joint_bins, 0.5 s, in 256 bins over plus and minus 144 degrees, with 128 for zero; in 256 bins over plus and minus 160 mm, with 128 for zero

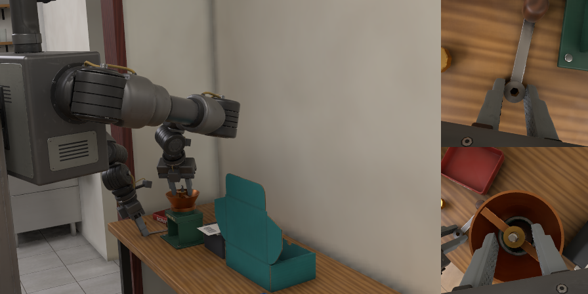R joints 75 -1 -92 82 -64 -34 -52, 553 95 164, 38 27 -89, 59 -81 0, 40. L joints 73 36 -122 101 -31 -35 -57, 494 233 15, 34 -12 -93, -34 -94 0, 24. Torso joints 892. Base. Camera -558 -1293 664, 67 72 -20, 73 -68 -4

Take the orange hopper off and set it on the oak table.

128 128 128 128 128 128 128 1 128 128 128 128 128 128 128 3 128 128 128 128
